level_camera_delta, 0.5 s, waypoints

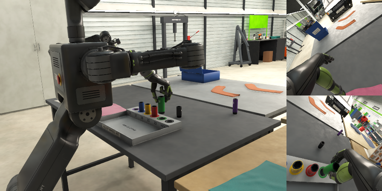R 71 303 1165, 0 100 0, 96 0 29, 25, tips 15 27 124, 24 66 125, 6 68 125, -10 42 56, -22 42 51. L -139 192 1594, 1 100 1, -74 1 -67, 96, tips 15 12 123, 21 -106 124, 4 -106 125, -13 -107 122, -28 -104 102. Base. Camera 439, -1 23 97, 100 5 0

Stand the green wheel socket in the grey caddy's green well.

R499512498499501500486t501519495i498492498m500490496r500500500l500500500 L500501500
